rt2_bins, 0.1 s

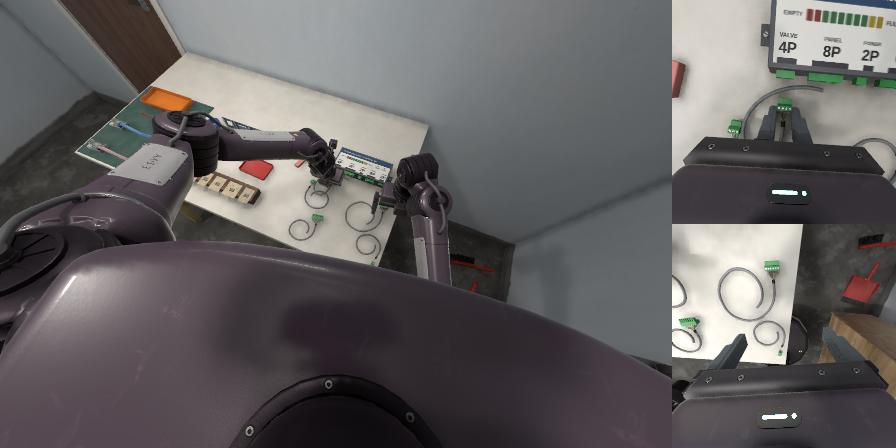R 435 -86 150, 0 0 -100, 0 -100 0, 110. L 590 144 20, 34 -6 -94, -18 -98 -1, 20. Camera 113 15 752, 38 9 -92, 23 -97 0

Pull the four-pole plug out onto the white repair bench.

0 128 128 128 128 128 128 0 128 128 128 128 128 128 255
